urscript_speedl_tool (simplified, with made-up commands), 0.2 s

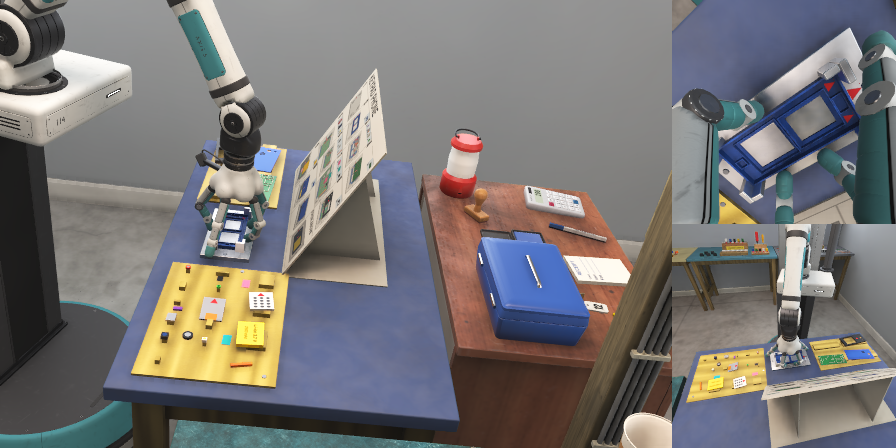R -124 766 1237, -4 100 3, 100 4 0, 69, tips 0 -43 145, 99 -32 140, 25 35 144, -24 34 144, -99 -32 141. Base. Camera 786, 6 51 86, 99 -12 0

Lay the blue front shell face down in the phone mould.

speedl(in_tool([-0.002, 0.003, -0.001, 0.00, 0.00, 0.00]), a=5)
rq_move(139)
set_thumb([0.000, 0.000, 0.000])
set_index([0.043, -0.015, -0.037])
set_middle([0.000, 0.000, 0.000])
set_ring([0.000, 0.000, 0.000])
set_little([-0.043, -0.015, -0.037])
set_base([0.000, 0.000, 0.00])
